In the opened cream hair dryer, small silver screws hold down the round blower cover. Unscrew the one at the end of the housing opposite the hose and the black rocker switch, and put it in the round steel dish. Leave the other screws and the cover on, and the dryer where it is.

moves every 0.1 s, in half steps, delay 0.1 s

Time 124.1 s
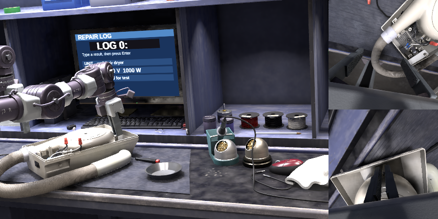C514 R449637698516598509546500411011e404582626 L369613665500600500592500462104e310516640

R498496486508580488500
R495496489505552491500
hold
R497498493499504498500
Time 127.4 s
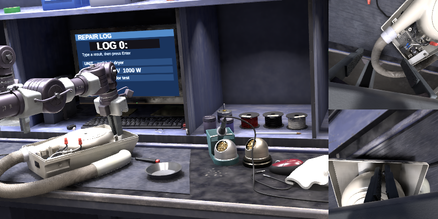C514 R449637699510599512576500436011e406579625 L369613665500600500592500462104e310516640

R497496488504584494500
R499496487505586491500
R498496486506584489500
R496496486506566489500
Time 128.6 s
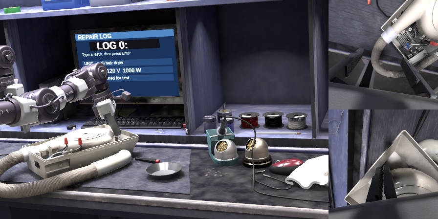C514 R449637697525597502502502400006e400586627 L369613665500600500592500462104e310516640

R496496495
hold
R494496496499482503500
R493498499497452508500
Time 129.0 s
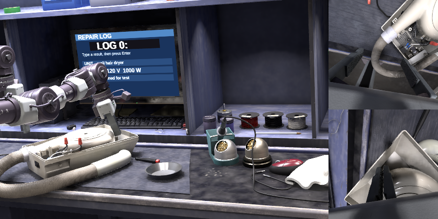C514 R449637697525597502503502400005e400586628 L369613664500600500592500462104e310516640

R492498501496426511500
R492498501495416509500
R492498501496414506500
R491498500495414504500
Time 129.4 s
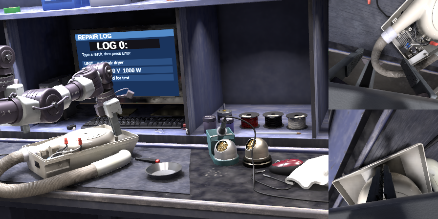C514 R449637698516598509549500413005e403585626 L369613664500600500592500462104e310516640

R491498500497430503500
R492498497500462500500
hold
hold
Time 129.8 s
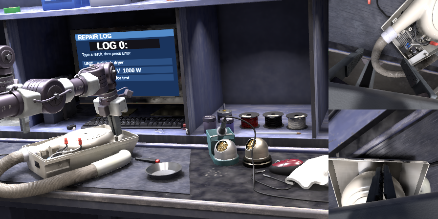C514 R448637699510599513579500438005e406578625 L369613664500600500592500462104e310516641

R496498495500500500500
hold
hold
hold
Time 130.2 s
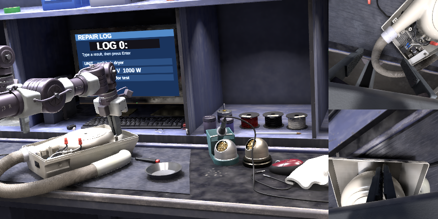C514 R448637699510599513579500438005e406578625 L369613664500600500592500462104e310516641

R495498493
hold
hold
R495498493500500500500
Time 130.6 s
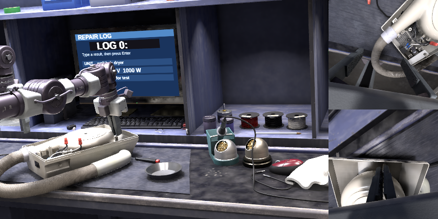C514 R448637699510599513579500439005e406579625 L369613665500600500592500462104e310516641

hold
hold
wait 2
R495496493502500499510
R495496493502500499505
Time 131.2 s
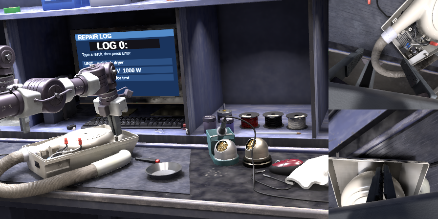C514 R448637699510599512579500439005e406578625 L369613665500600500592500462104e310516641

hold
hold
hold
R494498492499522498500
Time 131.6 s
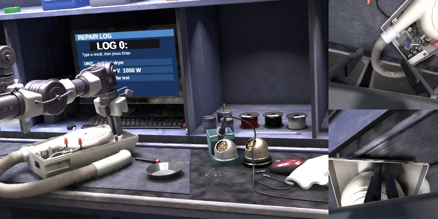C514 R448637699510599513579500439011e407579625 L369613665500600500592500462104e310516640

R498498490501554497500
R498498490503576497500
R497496488505584496500
R497496488505586491500
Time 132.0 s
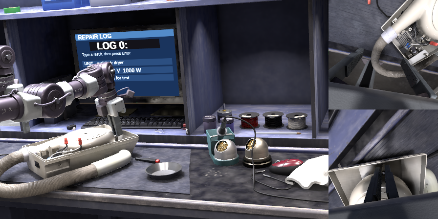C514 R449637698514598510557500418011e405582625 L369613665500600500592500462104e310516641

R498496486508586488500
R497496488506564489500
R496498491501532493500
hold
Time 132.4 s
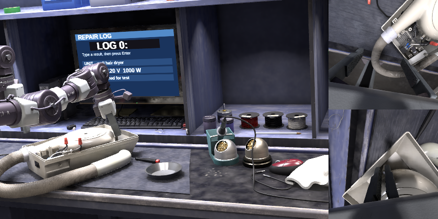C514 R449637697524597504505503400011e401587627 L369613665500600500592500462104e310516640

hold
hold
hold
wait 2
R494498492
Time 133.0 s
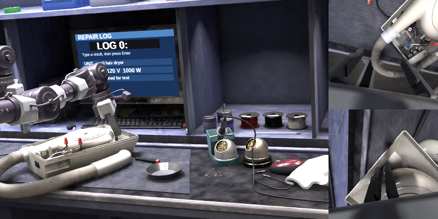C514 R450637697525597502501502400011e400585628 L369613665500600500592500462104e310516640

hold
hold
hold
R495496493502500499489
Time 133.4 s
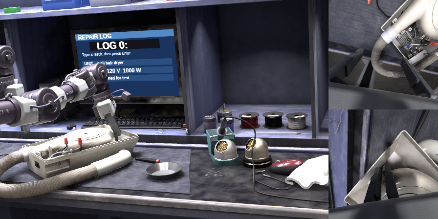C514 R450637697525597502501502400011e400586627 L369613665500600500592500462104e310516640

hold
hold
hold
R495496493
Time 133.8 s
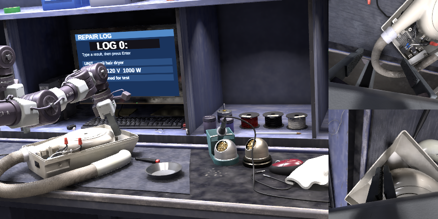C514 R449637697526597503501503400006e401588627 L369613665500600500592500462104e310516640

hold
R495496493498492501500
R494498496496464506500
R493498499496434511500
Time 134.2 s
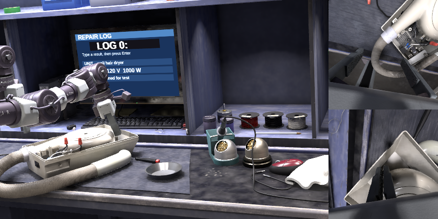C514 R449637697525597503506502400005e401587627 L369613665500600500592500462104e310516640

R491498500494418511500
R491498500494414507500
R491498500495414504500
R490498498497420503500
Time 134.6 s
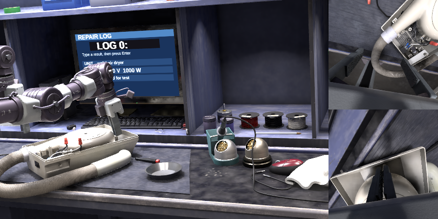C514 R449637698515598510557500418005e404584626 L369613664500600500592500462104e310516640

R491498495498450501500
R495496493500478500500
hold
hold
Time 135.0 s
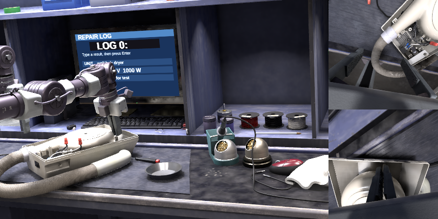C514 R448637699510599513579500438005e406580625 L369613665500600500592500462104e310516640

R494496492
hold
hold
hold
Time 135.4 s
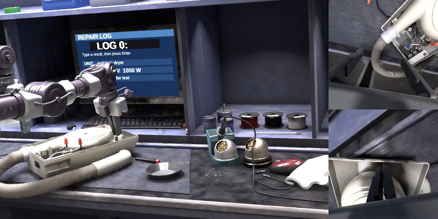C514 R448637699510599513579500438005e407580624 L369613665500600500592500462104e310516640

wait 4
R494496492500500500510
R494496492500500500505
hold
hold
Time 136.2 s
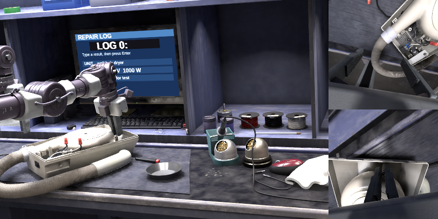C514 R448637699510599513579500438011e407580624 L369613664500600500592500462104e310516640

hold
R495498493499524498500
R498498490501556497500
R498496490503578497500
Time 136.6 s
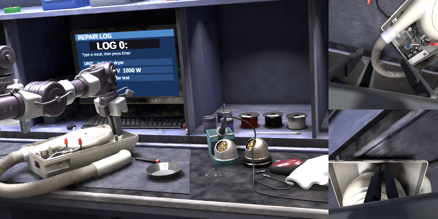C514 R449637699512599512572500430011e406580625 L369613665500600500592500462104e310516641

R497496488504584494500
R499496487507584491500
R498496486508584488500
R497498488504562489500
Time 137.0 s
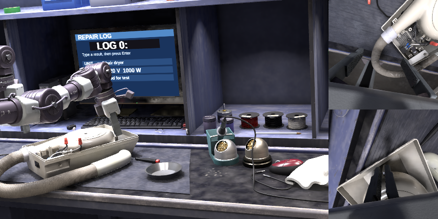C514 R449637697521598506522501402011e403586626 L369613665500600500592500462104e310516640

R495496493501530493500
R495496493
hold
hold
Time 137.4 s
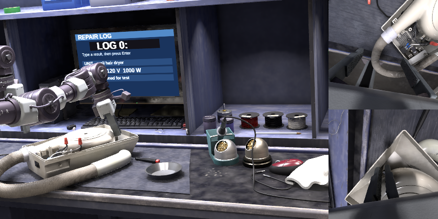C514 R449637697526597502501502400011e400586627 L369613665500600500592500462104e310516640

hold
R495496493500500500489
hold
hold
hold
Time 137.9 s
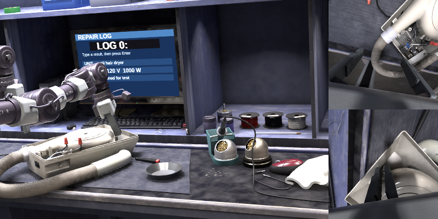C514 R450637697525597502501502400007e400586627 L369613665500600500592500462104e310516640

hold
hold
R495498493500498500500
R494498496500476504500
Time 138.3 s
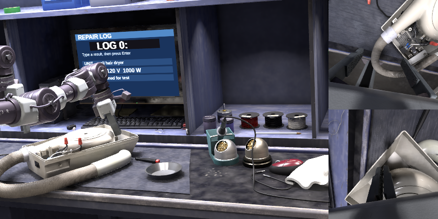C514 R450637697525597502501502400005e400586627 L369613665500600500592500462104e310516640

R493498499495444509500
R491498500494422511500
R491498500495414509500
R491498500496412506500
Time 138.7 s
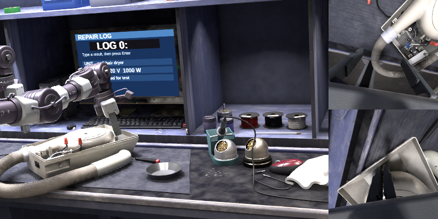C514 R449637698519598507532500405005e403586626 L369613665500600500592500462104e310516640

R490498498495414504500
R492498497496438502500
R493498494
R495498493500492500500
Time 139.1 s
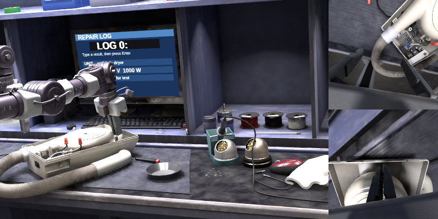C514 R448637699510599512576500435005e406579625 L369613664500600500592500462104e310516640

hold
hold
hold
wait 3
R495498493500500500510
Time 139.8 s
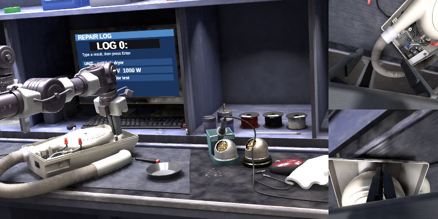C514 R448637699509599513578500438005e406578625 L369613664500600500592500462104e310516640

R495498493500500500505
hold
R492496492
R492496491501506497500
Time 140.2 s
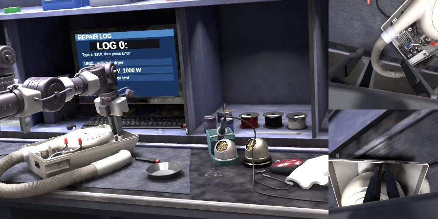C514 R449637699509599512578501438011e406577625 L369613665500600500592500462104e310516640

R495496489501532497500
R499498487503562497500
R499498487505580496500
R497498488504584494500
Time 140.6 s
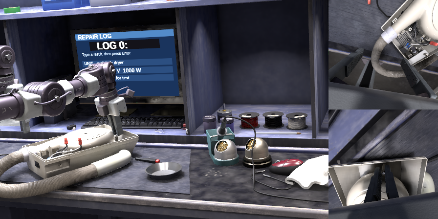C514 R449637698513599511564500423011e405582625 L369613664500600500592500462104e310516641

R497496488505586491500
R497494488505582487500
R495498489504552489500
R496496491
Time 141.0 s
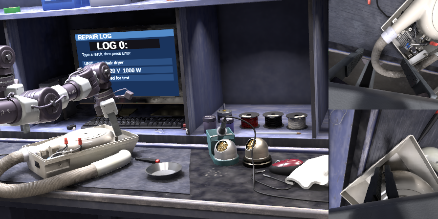C514 R449637697523597504511501401011e401586627 L369613665500600500592500462104e310516640

hold
hold
hold
R494496496500500500489
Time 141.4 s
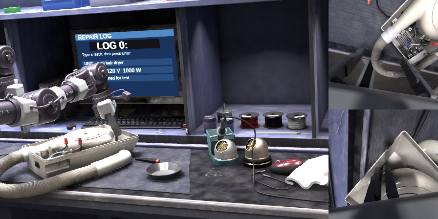C514 R450637697525597503501502400011e400587627 L369613664500600500592500462104e310516640

hold
R495496493
hold
hold
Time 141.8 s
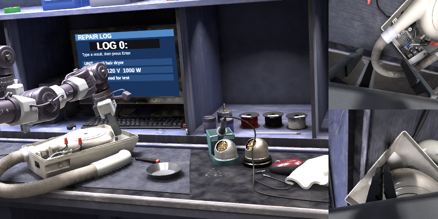C514 R450637697525597502501502400006e400586627 L369613664500600500592500462104e310516640

hold
R494496496499482503500
R493498499497450508500
R491498500496426511500
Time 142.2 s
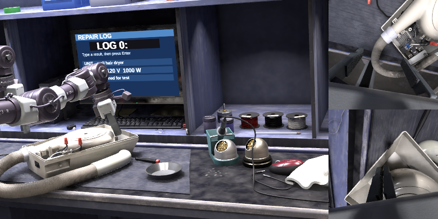C514 R450637697524597503505502400005e401586627 L369613665500600500592500462104e310516640

R491498500495416509500
R491498500493414505500
R488498498495412504500
R489498496497432503500
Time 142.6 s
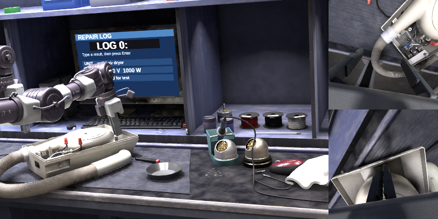C514 R449637698515598510556500417005e404583626 L369613664500600500592500462104e310516640

R491498495498462501500
hold
hold
hold
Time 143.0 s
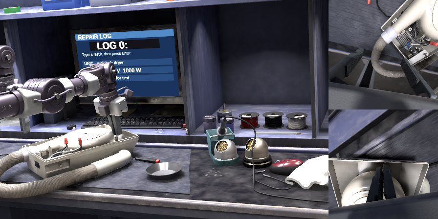C514 R448637699510599512579500438005e406578625 L369613664500600500592500462104e310516640

R494498492500500500510
R494498492500500500505
hold
hold
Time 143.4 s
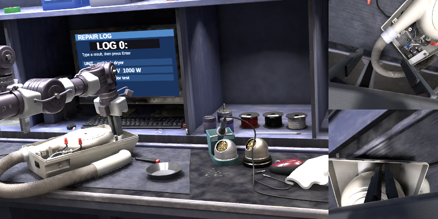C514 R448637699510599512579500438014e406578625 L369613665500600500592500462104e310516640

R494496492502518499500
R496496491503550497500
R497498488503574497500
R497498488505582496500
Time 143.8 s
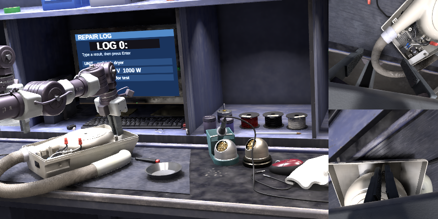C514 R449637699512599512569500427011e406581625 L369613664500600500592500462104e310516641

R499496487506586493500
R498496486506586489500
R496496486503568488500
R494496492503534492500
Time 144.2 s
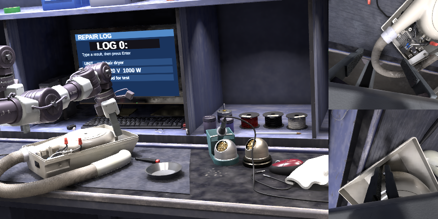C514 R450637697522598505516502401011e402586627 L369613665500600500592500462104e310516640

hold
R497498493
hold
R495498493500500500489
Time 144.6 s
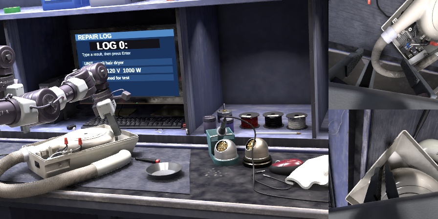C514 R450637697525597503501503400011e400587627 L369613665500600500592500462104e310516640

hold
hold
hold
hold
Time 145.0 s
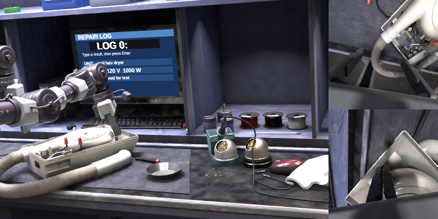C514 R450637697525597503501503400006e400587627 L369613665500600500592500462104e310516640

hold
R493496494500494500500
R492496497498466505500
R491498500493436509500
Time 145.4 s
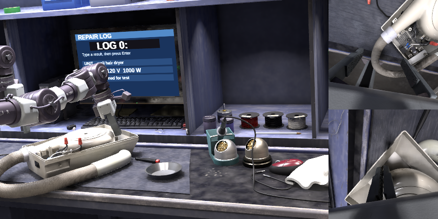C514 R450637697525597503502503400005e400587627 L369613665500600500592500462104e310516640

R491498500493420509500
R491498500495414509500
R489496500496412506500e522452495
R490496498497418503500e519446498
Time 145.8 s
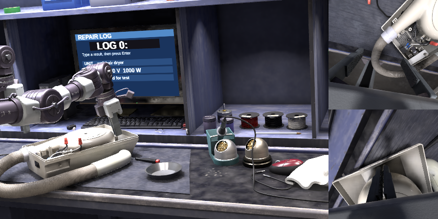C514 R449637698516598509549500413005e404585626 L369613665500600500592500462104e310516640

R492496497498446501500e508466499
R493496494
hold
hold
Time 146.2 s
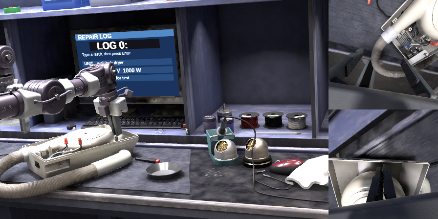C514 R448637699510599513579500438005e406579625 L369613664500600500592500462104e310516641

hold
R495496493500500500510
R495496493500500500505
hold
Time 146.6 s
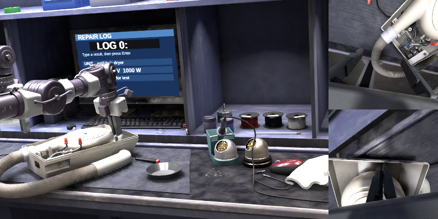C514 R448637699510599513579500438006e406579625 L369613665500600500592500462104e310516640

hold
R494498492502518499500
R497498488501550497500
R498498486503574497500
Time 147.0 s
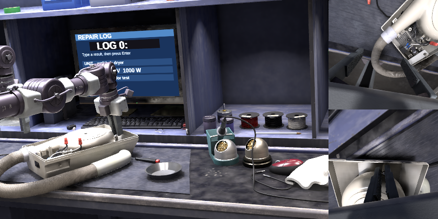C514 R449637699510599513576500435011e406579625 L369613665500600500592500462104e310516640

R497496488504584494500
R497498488505584491500
R499496487506586489500
R496496486506566489500
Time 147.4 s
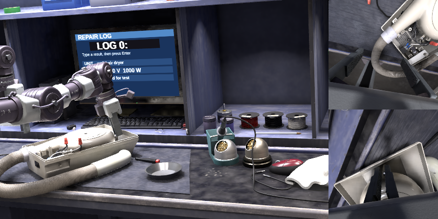C514 R449637698519598507531500405011e402585626 L369613665500600500592500462104e310516641

R495496489503534492500
R496498491501510497500
hold
hold
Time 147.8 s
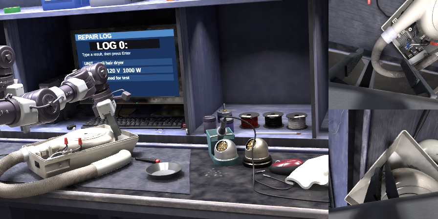C514 R449637697525597503501502400011e400587627 L369613665500600500592500462104e310516640

hold
hold
hold
R494496496
hold
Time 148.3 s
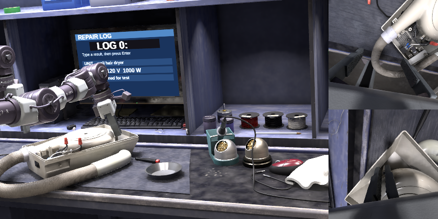C514 R450637697525597503502502400011e400586627 L369613665500600500592500462104e310516640

hold
hold
R495498493500500500489
hold
R495496493
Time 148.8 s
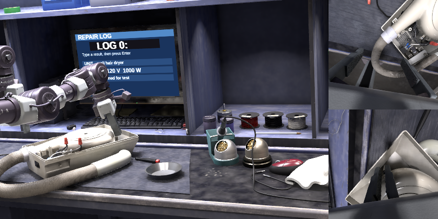C514 R450637697525597503502502400010e400585628 L369613665500600500592500462104e310516640

hold
hold
hold
R494494496500494500500
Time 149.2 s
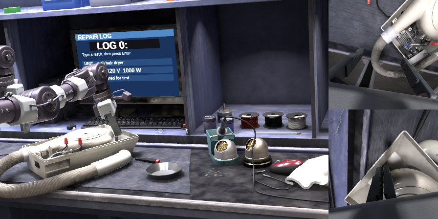C514 R450637697525597502502502400005e400585628 L369613664500600500592500462104e310516640

R493496499498468505500
R492496501495438509500
R492496501496420511500
R492496501497414508500
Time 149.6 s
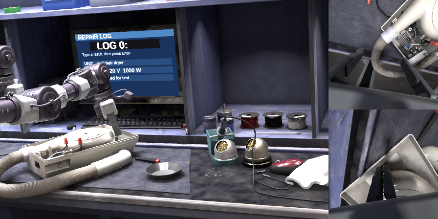C514 R449637697521598505522500402005e402584627 L369613664500600500592500462104e310516640

R489496500498412505500
R489496500497418503500
R490496498498444501500
hold
